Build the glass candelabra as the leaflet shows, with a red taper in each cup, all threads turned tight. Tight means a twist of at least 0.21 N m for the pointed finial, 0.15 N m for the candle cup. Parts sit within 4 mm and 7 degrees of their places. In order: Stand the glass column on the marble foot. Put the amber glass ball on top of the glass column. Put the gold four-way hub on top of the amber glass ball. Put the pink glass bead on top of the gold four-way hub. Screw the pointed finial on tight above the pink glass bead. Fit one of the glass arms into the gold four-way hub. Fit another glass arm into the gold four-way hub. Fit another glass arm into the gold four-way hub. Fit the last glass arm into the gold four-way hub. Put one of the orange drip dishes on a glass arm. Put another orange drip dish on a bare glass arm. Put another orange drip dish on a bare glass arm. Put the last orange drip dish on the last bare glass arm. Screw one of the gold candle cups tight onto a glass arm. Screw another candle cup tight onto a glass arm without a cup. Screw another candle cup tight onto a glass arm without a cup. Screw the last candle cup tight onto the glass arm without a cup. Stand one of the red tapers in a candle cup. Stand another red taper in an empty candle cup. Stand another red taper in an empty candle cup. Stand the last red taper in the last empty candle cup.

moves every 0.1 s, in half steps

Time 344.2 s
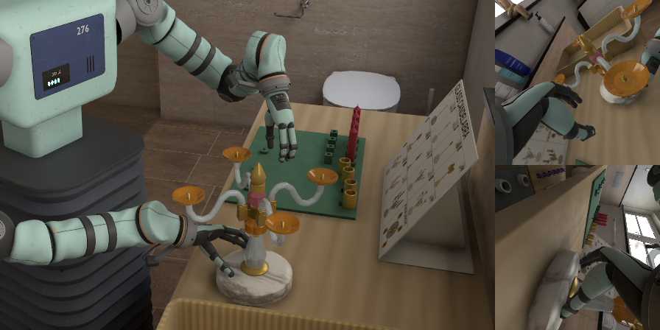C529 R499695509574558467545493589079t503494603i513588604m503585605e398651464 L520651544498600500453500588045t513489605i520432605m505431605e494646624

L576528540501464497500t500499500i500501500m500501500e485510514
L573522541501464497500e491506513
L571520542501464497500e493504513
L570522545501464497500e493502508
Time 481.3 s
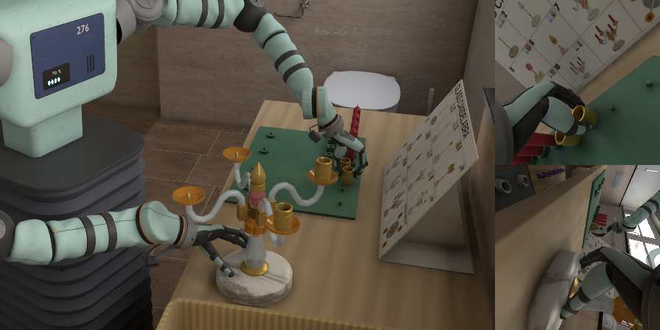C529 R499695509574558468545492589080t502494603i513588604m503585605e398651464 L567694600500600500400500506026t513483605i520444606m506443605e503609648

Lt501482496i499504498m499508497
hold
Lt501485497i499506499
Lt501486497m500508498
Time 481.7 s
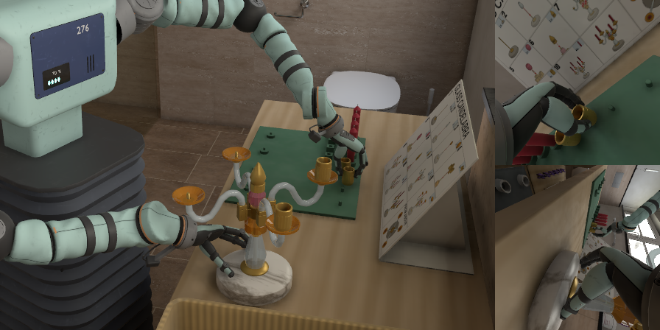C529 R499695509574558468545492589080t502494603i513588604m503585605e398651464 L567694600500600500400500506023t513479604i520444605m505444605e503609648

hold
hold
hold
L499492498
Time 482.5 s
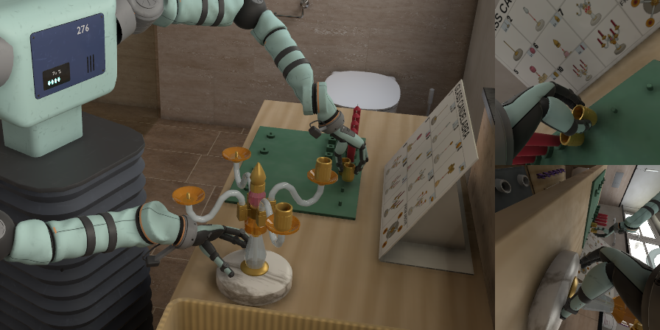C529 R499695509574558468545492589080t502494603i513588604m503585605e398651464 L567691600500600500400500506023t513479605i520444606m505444606e502607649

L498452496t500484496i499507498m500509497
L495436491t501483495i499508497m500510496
L490424480t501481494i498509497m500511495
L478422457500504500500
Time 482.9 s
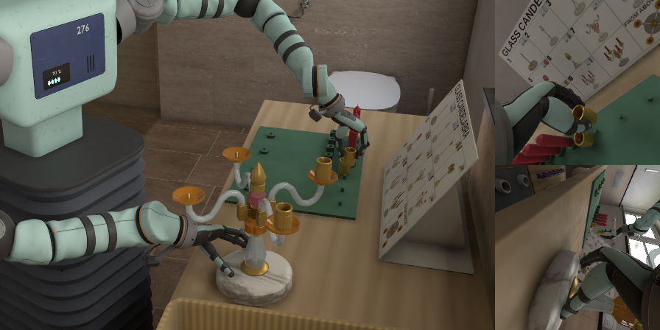C529 R499695509574558468545492589080t502494603i513588604m503585605e398651464 L566678598501600500400501506022t513479605i520444605m506444606e502600652

L468424438501506502500m499511496
L464424429501506502500m499510496
L462426425500506500500
L462428425500504500500e515480477
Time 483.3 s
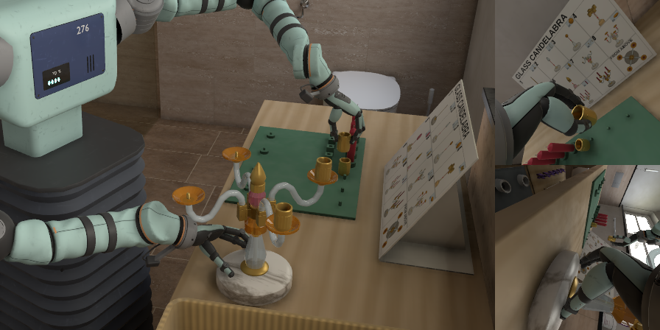C529 R499695509574558468545492589080t502494603i513588604m503585605e398651464 L558662584501600500401501511022t513479604i519444605m505444605e503594650

L461430423500506500500e519480468
L460432422500506500500
L455438422501506502500
L452442419501506502500
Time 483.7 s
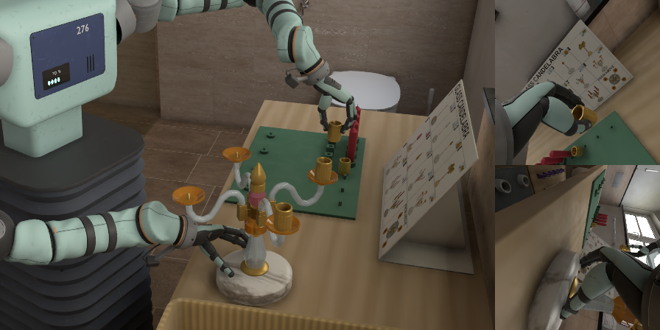C529 R499695509574558468545492589080t502494603i513588604m503585605e398651464 L550647567501600500401501515022t513479604i519444605m505444605e508591642

L448450416500506500500
L446458416500506500500
L443464415500508500500
L439470412500508500500
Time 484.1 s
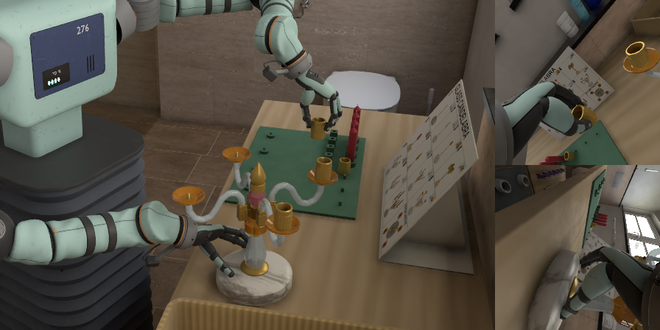C529 R499695509574558468545492589080t502494603i513588604m503585605e398651464 L538638549501600500402501520022t513479604i519444605m505444605e513590628

L437476413502506499500
L434480415500506500500
L433484417500506500500t500481494
L430482421500508500500
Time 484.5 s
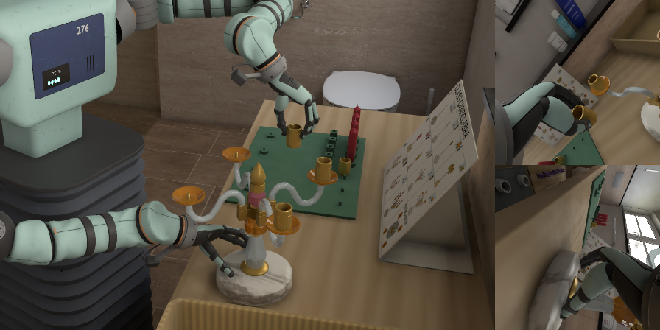C529 R499695509574558468545492589080t502494603i513588604m503585605e398651464 L523634530502600501403501524022t513479604i519444605m505444605e516588609

L425480424500508500500
L421480428498506501500
L418480432498506501500
L416478437500508500500
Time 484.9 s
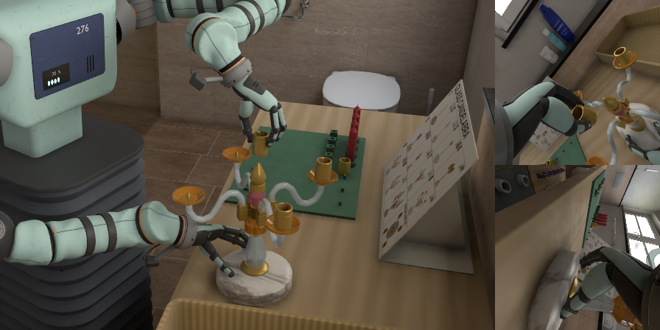C529 R499695509574558468545492589080t502494603i513588604m503585605e398651464 L506630514502600500404502529022t512479604i519444605m505444605e513583589

L415476440500508500500
L413476444500508500500
L412478446500508500500e458476423
L415484449498506501500e457484430
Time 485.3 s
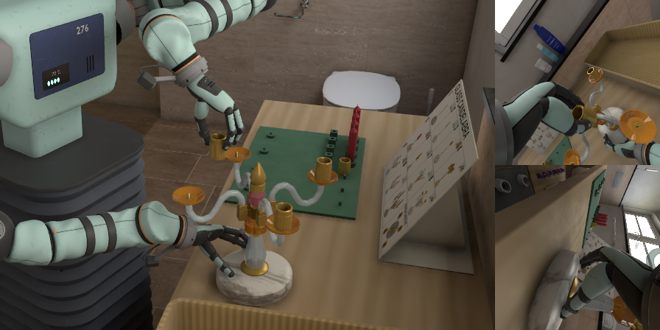C529 R499695509574558468545492589080t502494603i513588604m503585605e398651464 L487625501503600501406502535022t512479604i519444605m505444605e505576571

L424496453498506501500e456490435
L451524471e474512457
L481546489e494534480
L498544501e503536492
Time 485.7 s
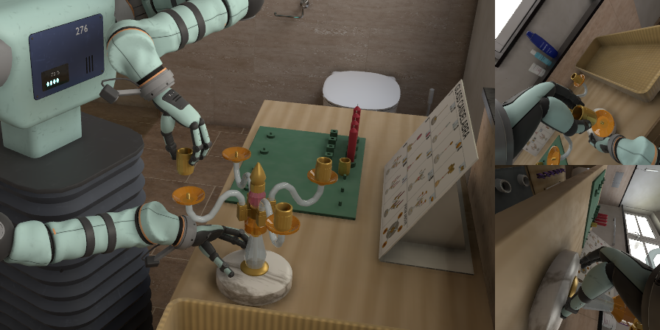C529 R499695509574558468545492589079t502495603i513589604m503585605e398651464 L475630494503600501407502537022t512479604i519444605m505444605e498578561

L502530504
L499516503
hold
L501498502
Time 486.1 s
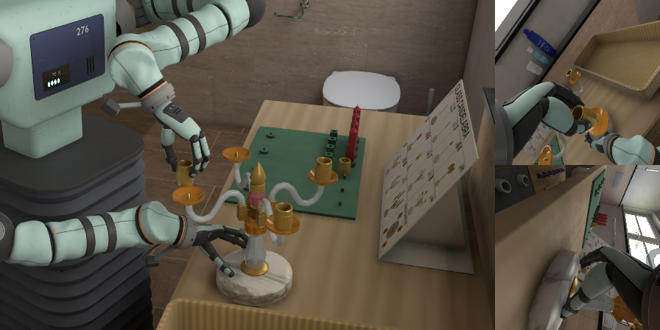C529 R499695509574558468545492589079t502495603i513589604m503585605e398651464 L475635494502600500407502537022t512479604i519444605m505444605e499581561

hold
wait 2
L501498502
L502498504
hold
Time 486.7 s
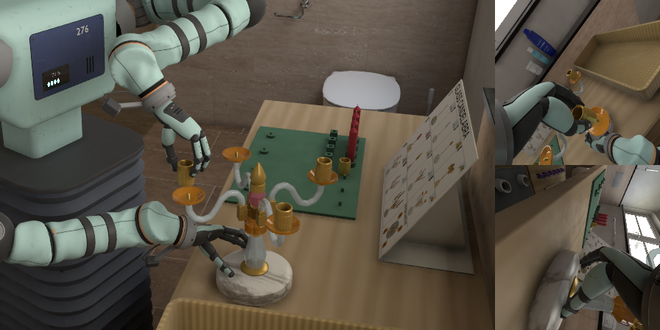C529 R499695509574558468545492589080t502495603i513589604m503585605e398651464 L476635494502600500407502537022t512479604i519444605m505444605e499581561

hold
L501498502
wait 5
L501500502
L503504501499500498500
L503506501t499481494i499509497
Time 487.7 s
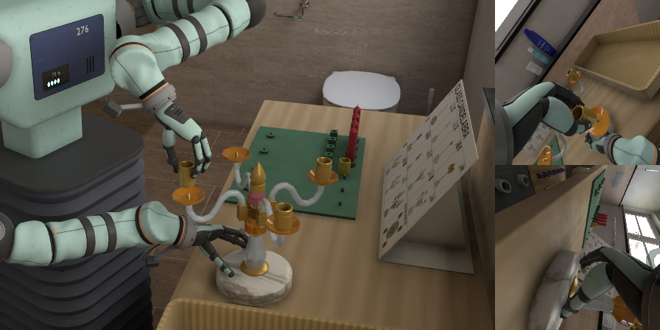C529 R499695509574558468545492589080t502494603i513589604m503585605e398651464 L476636494503600500407503537022t512479604i519444605m505444605e499581561

L503506501
L503506501
L501506502
L501506502t502481495
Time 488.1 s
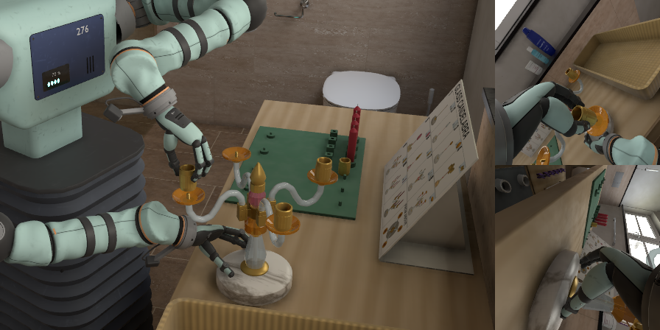C529 R499695509574558468545492589080t502494603i513589604m503585605e398651464 L476638494503600500407503537022t510479604i519445605m505444606e499582561

L501506502
L501506502
L501506502
L500506500
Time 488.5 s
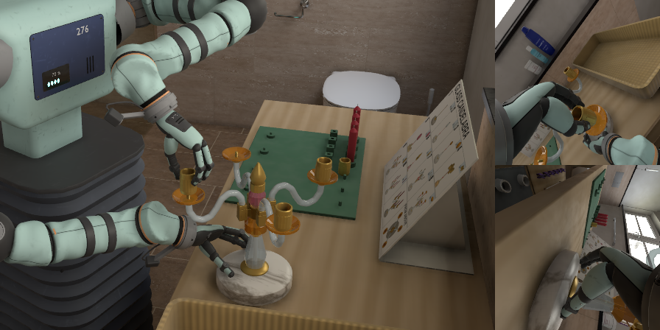C529 R499695509574558468545492589080t502494603i513589604m503585605e398651464 L476640495503600500407503537022t510479604i519445605m505444605e499584561

L500504500t503480495
L501504502
L501504502
L501504502
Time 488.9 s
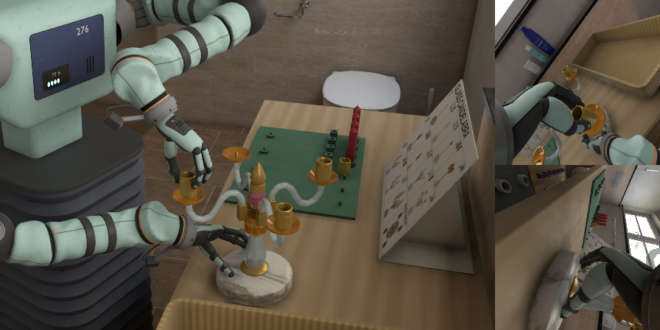C529 R499695509574558468545492589080t502494603i513589604m503585605e398651464 L476641494503600500407503537022t511479605i520445605m505444605e499585561

L501504502
L501504502
L501504502
L503504501
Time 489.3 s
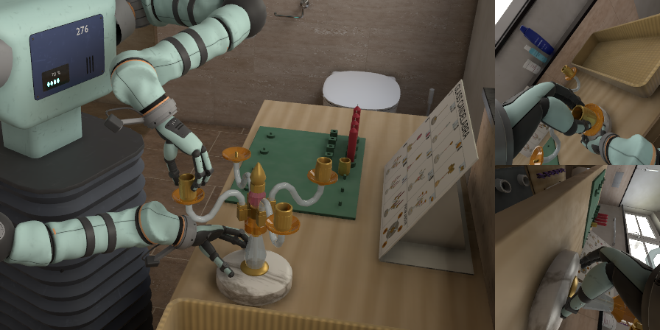C529 R499695509574558468545492589079t502495603i513589604m503585605e398651464 L476642494503600500407503537022t511480605i520445605m505445605e499585561

Lt503480494m501510497
hold
hold
L504500503502518499500
L503500501502540499500t502480494i499508498m499509497
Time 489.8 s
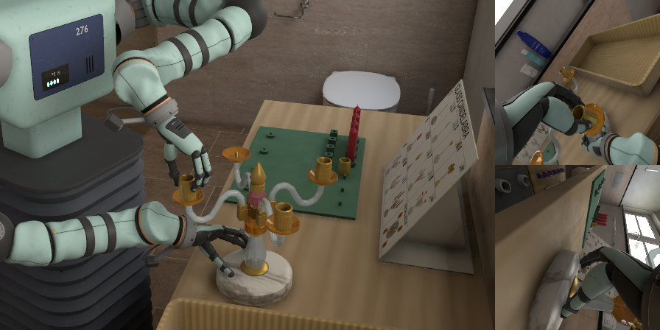C529 R499695508574558468545492589079t502495603i513589604m503585605e398651464 L476642494504600500411503546022t513480605i520445605m506445605e500587562

L501500502502558499500
L502500504502572499500
L502500504503580501500
L501500502503580501500
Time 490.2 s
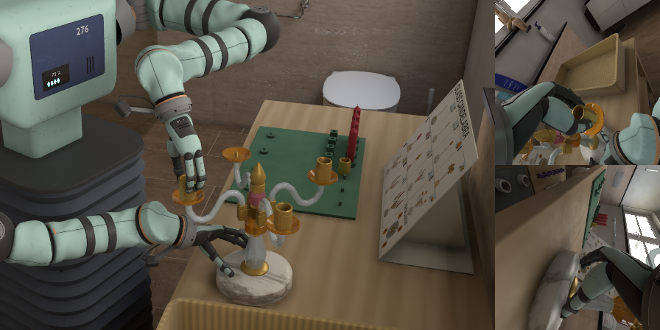C529 R499695509574558468545492589080t502494603i513589604m503585605e398651464 L476642494504600501448501585022t514479605i520445605m505445606e507597572

L503500501501580502500t499481494m500508497
L503500501501580502500
L501500502502580499500
L501500502502580499500e503526523
